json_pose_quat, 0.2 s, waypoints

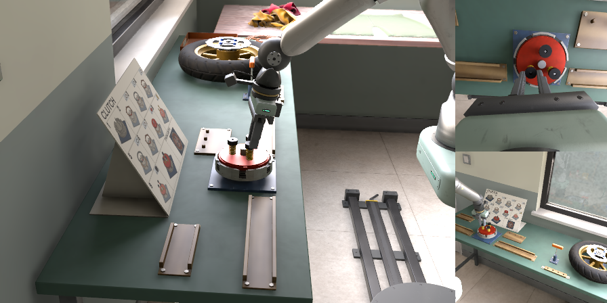R 594 128 113, 19 0 -98, 14 -99 2, 24. Base. Camera 586 1379 700, 5 -90 -44, -100 -6 2
{"arm": {"position": [0.594, 0.128, 0.113], "rotation": [0.005, 0.993, 0.073, 0.093], "gripper": 0.024}, "base": [0.000, 0.000, 0.000]}

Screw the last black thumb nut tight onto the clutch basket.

{"arm": {"position": [0.595, 0.130, 0.113], "rotation": [0.025, 0.985, -0.145, 0.090], "gripper": 0.018}}
